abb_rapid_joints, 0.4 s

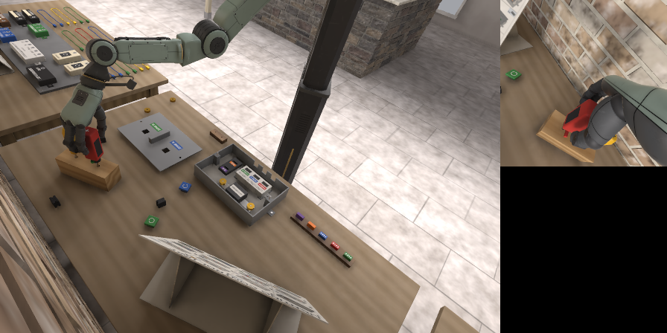R joints -48 41 55 22 -65 -41, 510 595 185, 4 0 -100, 10 100 0, 64, tips 19 14 148, 31 97 150, 8 98 150, -14 49 78. Torso joints 831. Base. Camera -19 1152 835, 5 -70 -71, -96 -24 17
MoveAbsJ [-47.8,40.5,54.8,21.6,-64.7,-41.4], vmax, fine, tool0;
g_MoveTo 64.0;
Set_thumb [18.7,14.2,148.1];
Set_index [30.9,97.0,149.8];
Set_middle [8.4,97.6,149.7];
Set_ring [-13.6,49.1,78.2];
Set_torso [830.6];
Set_base [0.0,0.0,0.0];

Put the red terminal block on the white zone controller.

MoveAbsJ [-47.6,40.8,54.6,21.6,-64.8,-41.5], vmax, fine, tool0;
g_MoveTo 63.4;
Set_thumb [19.8,15.0,149.1];
Set_index [30.9,96.6,149.7];
Set_ring [-13.5,49.2,78.5];
Set_base [0.1,0.0,0.0];
